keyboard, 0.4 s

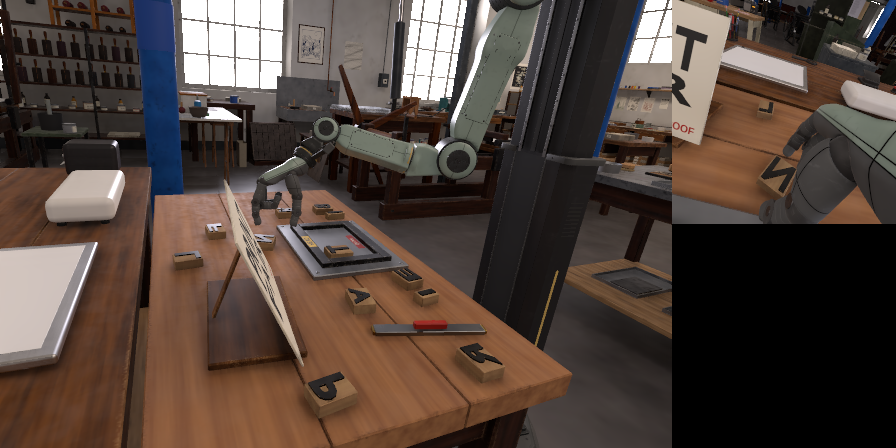R -126 330 931, 3 94 -33, -97 -5 -22, 45, tips 20 12 149, 20 100 150, 8 52 89, -13 49 80. Base. Camera 403, 3 34 94, 100 -8 0

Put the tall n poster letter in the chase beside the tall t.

> a18 f1 w9 k4 e11 x1
